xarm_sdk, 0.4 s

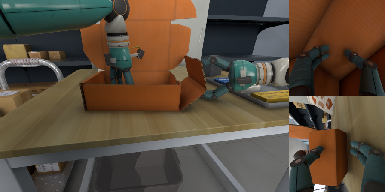R 585 -231 63, 51 83 -21, -1 -24 -97, 70, tips 0 -44 146, 12 42 146, -12 43 147. L 590 15 23, 14 -4 -99, -87 -48 -10, 39, tips 0 28 145, 12 -28 146, -12 -28 146. Base. Head -6 22. Camera 180 -9 176, 92 -10 -37, -10 -99 0
right.set_servo_cartesian([585.3, -230.6, 62.7, -102.4, -6.4, -30.2])
right.set_gripper_position(470)
right.move_thumb(0.0, -44.1, 145.5)
right.move_index(11.5, 42.3, 146.4)
right.move_middle(-11.5, 42.9, 146.6)
left.set_servo_cartesian([589.7, 14.9, 22.7, -174.1, -5.6, -61.4])
left.set_gripper_position(262)
left.move_thumb(0.0, 28.2, 145.3)
left.move_index(11.5, -27.8, 146.1)
left.move_middle(-11.5, -27.7, 146.3)
base.move(0.0, 0.0, 0.0)
head.move(-5.9, 21.9)

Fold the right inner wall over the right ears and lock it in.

right.set_servo_cartesian([596.4, -198.0, 83.0, -109.3, -10.1, -32.2])
right.set_gripper_position(366)
right.move_thumb(0.0, -32.3, 144.5)
right.move_index(11.5, 32.4, 146.0)
right.move_middle(-11.5, 32.7, 146.1)
left.set_servo_cartesian([590.0, 15.3, 8.3, -173.1, -5.4, -61.1])
left.set_gripper_position(341)
left.move_thumb(0.0, 39.9, 148.2)
left.move_index(11.5, -28.6, 146.2)
left.move_middle(-11.5, -28.6, 146.5)
